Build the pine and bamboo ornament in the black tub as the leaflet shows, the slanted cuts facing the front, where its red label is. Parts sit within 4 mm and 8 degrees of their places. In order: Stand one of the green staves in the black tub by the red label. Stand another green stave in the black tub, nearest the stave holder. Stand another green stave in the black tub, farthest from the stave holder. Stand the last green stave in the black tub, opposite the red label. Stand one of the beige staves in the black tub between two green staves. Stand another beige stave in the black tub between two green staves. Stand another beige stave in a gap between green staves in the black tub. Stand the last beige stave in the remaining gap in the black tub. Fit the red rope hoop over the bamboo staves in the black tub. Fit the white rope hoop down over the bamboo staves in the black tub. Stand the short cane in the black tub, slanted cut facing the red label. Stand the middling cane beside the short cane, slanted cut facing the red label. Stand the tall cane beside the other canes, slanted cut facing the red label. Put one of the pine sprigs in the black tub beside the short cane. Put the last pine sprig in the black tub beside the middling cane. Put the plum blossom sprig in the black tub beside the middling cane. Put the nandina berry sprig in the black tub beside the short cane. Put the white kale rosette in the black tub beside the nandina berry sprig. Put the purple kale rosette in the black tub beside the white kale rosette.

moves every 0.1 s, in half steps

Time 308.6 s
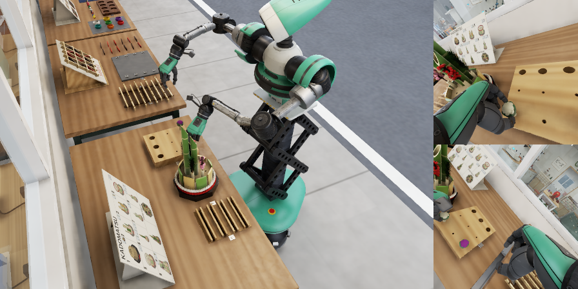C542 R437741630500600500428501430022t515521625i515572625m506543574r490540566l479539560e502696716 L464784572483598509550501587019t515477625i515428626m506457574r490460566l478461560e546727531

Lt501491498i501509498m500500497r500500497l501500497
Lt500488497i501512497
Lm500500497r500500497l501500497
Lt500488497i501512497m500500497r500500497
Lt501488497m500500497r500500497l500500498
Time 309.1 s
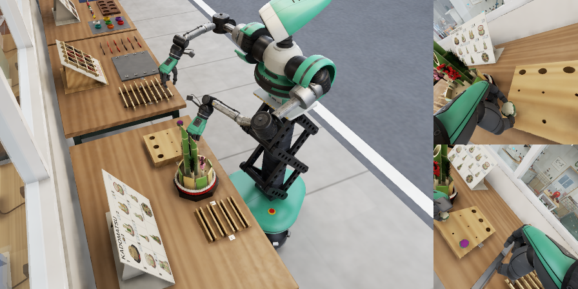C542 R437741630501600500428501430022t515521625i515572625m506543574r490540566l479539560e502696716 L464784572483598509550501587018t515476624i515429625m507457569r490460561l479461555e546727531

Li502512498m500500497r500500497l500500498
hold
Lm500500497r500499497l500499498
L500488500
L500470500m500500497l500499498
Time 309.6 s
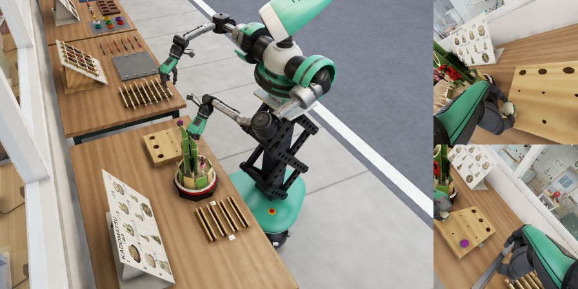C542 R437741630501600500428501430022t515521625i515572625m506543574r490540566l479539560e502696716 L464782572483598509550501587017t515475624i515429625m507457565r490460558l479460552e546727530

L500450500
L500436500m500499498r499499499l500499499
L500440500
L500456500
L502476498m500499500r500498499e496486496
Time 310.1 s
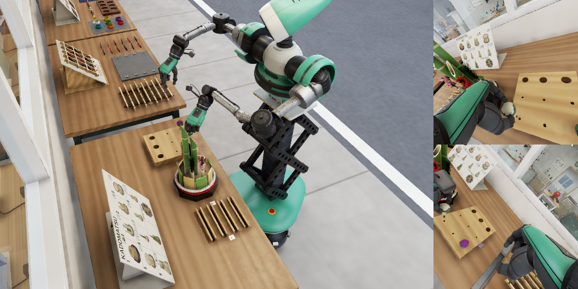C542 R437741630501600500428501430022t515521625i515572625m506543574r490540566l479539560e502696716 L464770572483598509550501587018t515475624i515429625m507456563r490459556l478459551e545723529

L500490500
hold
hold
hold
L502480498
L507462495500498500500
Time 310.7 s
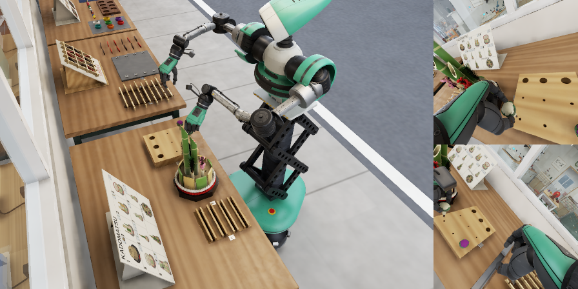C542 R437741630501600500428501430022t515521625i515572625m506543574r490540566l479539560e502696716 L464768572483598509550501587018t515475624i515429625m507455563r490457556l478459551e544721528

L527456475500488500500
L548462453500478500500
L560468434500470500500e529496453
L561472424500466498500e530482447
L554472416500466498500e530468445
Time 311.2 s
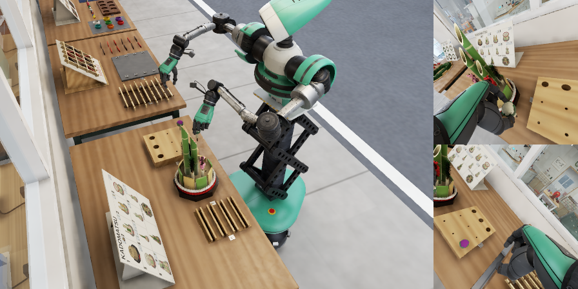C542 R437741630501600500429501430022t515521625i515572625m506543574r490540566l479539560e502696716 L475758560481598506532500595018t515475624i516429625m507455563r490457556l478459551e550719519

L544470410498466498500e528450445
L537472406498464496500t502488497e526436447
L529478405498464496500e526430453
L514494413500468498500e520438466
L502508426500472498500e512462481
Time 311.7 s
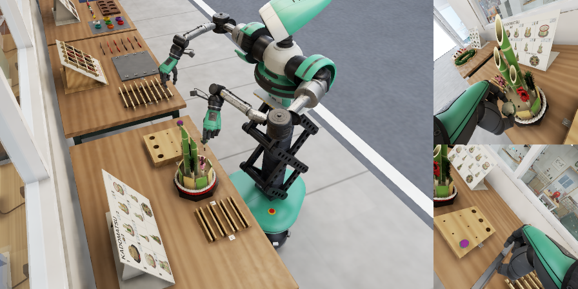C542 R437740630500600500429500430022t515521625i515572625m506543574r490540566l479539560e502695716 L483753537481598500503501600018t515475624i515429626m507455563r490457556l478459551e557705506

R500500500 L496516449500480498500e505488493
L495512471500488500500
L497506488
hold
hold
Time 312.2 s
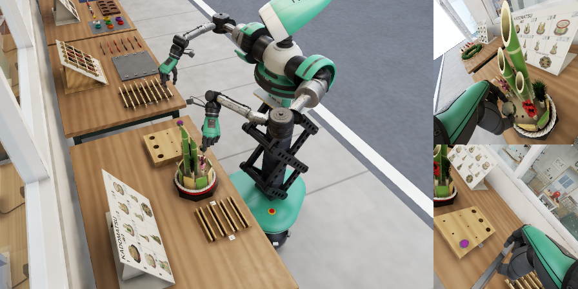C542 R437741630501600500428501430022t515521625i515572625m506543574r490540566l479539560e502696716 L482756529481598498493500600018t516475624i515429626m507455563r490457556l478459551e558703505

hold
hold
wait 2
L492508497498500500500
L486518496
L484524496498500498500
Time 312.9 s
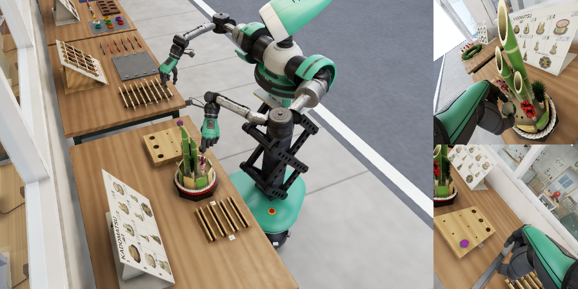C542 R437740630500600500428501430022t515521625i515572625m506543574r490540566l479539560e502696716 L481757528482598497493501600018t516475624i515429626m507455563r490457556l478459551e557704506

L488526499
L494524499
L498518500
L500508500
hold
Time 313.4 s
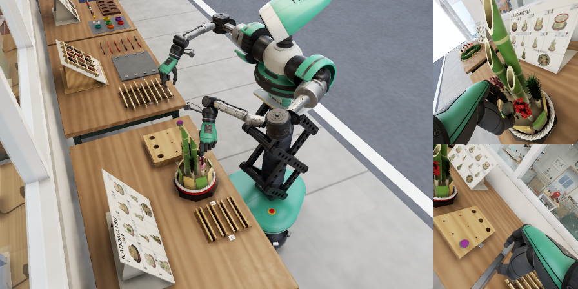C542 R437741630500600500428501430022t515521625i515572625m506543574r490540566l479539560e502696716 L479763528483598497493502600018t516475624i515429626m507455563r490457556l478459551e555706507

L502500500
hold
L500502500
L500506500
L500512502
L500516502
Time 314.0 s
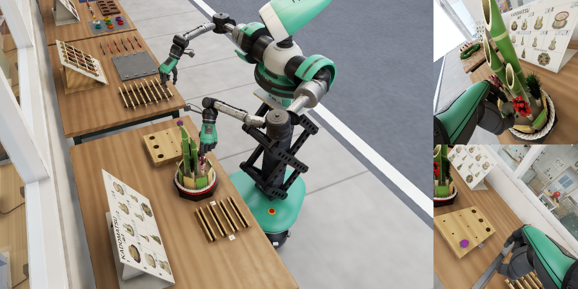C542 R437741630500600500428501430022t515521625i515572625m506543574r490540566l479539560e502696716 L480765528483598497493502600018t516475624i515429626m507455563r490457556l478459551e556707508

L500518500
L500518498
L502520500
L502520500502500502500
L502518500e502502500
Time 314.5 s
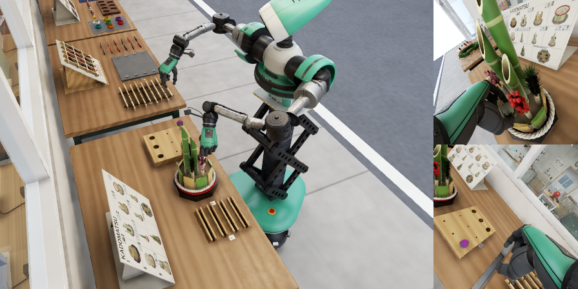C542 R437741630501600500428501430022t515521625i515572625m506543574r490540566l479539560e502696716 L480770528482598498493501600018t516475624i515429626m507455563r490457556l478459551e556710508

L500510498
hold
hold
hold
Lt501492499i501509498
Lt500497500i500503500
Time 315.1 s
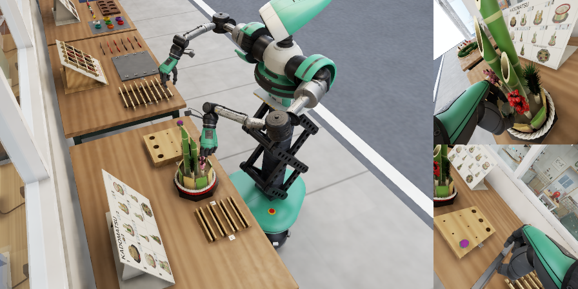C542 R437741630501600500428501430022t515521625i515572625m506543574r490540566l479539560e502695716 L480770528481598498493501600018t516475624i515429625m507455563r490457556l478459551e556709508

Lt500501500i500499500
Li500498500
Lt500501500i500498500
Lt500502500i500498500
Li500498500
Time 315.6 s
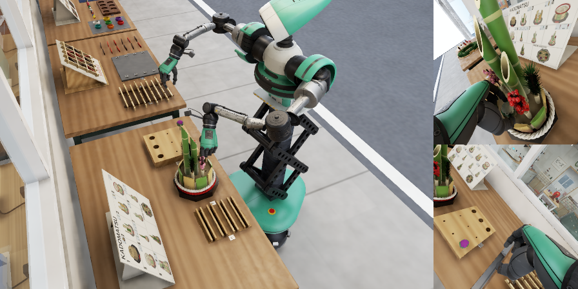C542 R437741630501600500429501430022t515521625i515572625m506543574r490540566l479539560e502695716 L480771528482598498493501600022t516478624i515426626m507455563r490457556l478459551e556709508

Lt500503500i500499500m500501502r500501501l500501501
Lm500501505r500501502l500501504
Lm500502507r500502506l500501503
Lm500501507r500501504l501501506
Lm500500506r500502504
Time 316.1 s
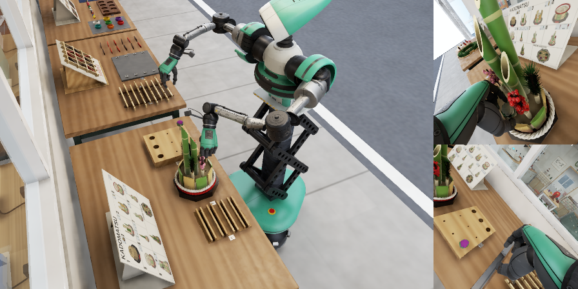C542 R437741630500600500428501430022t515521625i515572625m506543574r490540566l479539560e502695716 L480770528482598498493501600024t515480624i515425626m507457570r490459561l478460555e556709508

Lr500502503l501501504
Lr500501503
hold
R500500498502500500500
R500502496506502501500 Lr500499501
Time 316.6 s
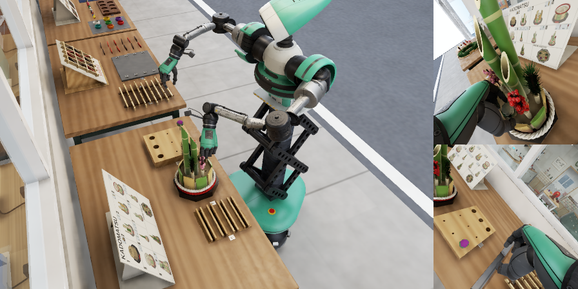C542 R437741630500600501428501430022t515521625i515572625m506543574r490540566l479539560e502695716 L480770528482598498493501600025t515480624i515425626m507457574r490461564l479461559e556709508

R503504494508504501500 Lr500499501
R503506492510504501500 Lr500499501
R503506488512504501500
R504508484514506502500
R504510478514508502500
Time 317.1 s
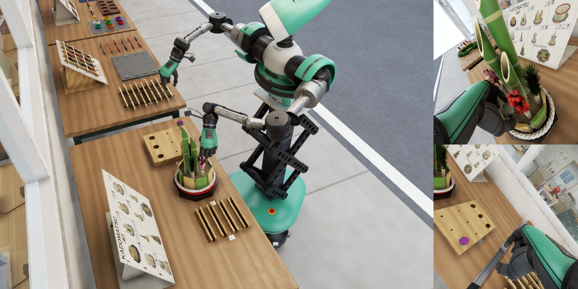C542 R437743627500599511425507434022t515521625i515572625m506543574r490540566l479539560e498694713 L480770528482598498493501600025t515480624i515425626m507457574r490460566l479461559e556709508

R507512473514508504500
R510514467511510505500
R512514463509510505500e465496468
R515516457506512505500e465516468 Le500504500
R515518453501514506500e468530466
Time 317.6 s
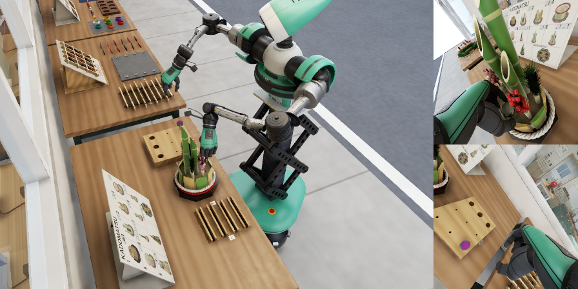C542 R439745619497598519420509441022t515521625i515572625m506543574r490540566l479539560e489692706 L480771528482598498493501600025t515480624i515425626m507457574r490460566l479461559e556710508

R522524446495518506500e466544460
R527530439491524505500e465556456
R527528443487526505500e472562459
R524520452483526504500e486558468 L500500500
R520518464482528502500e495560475
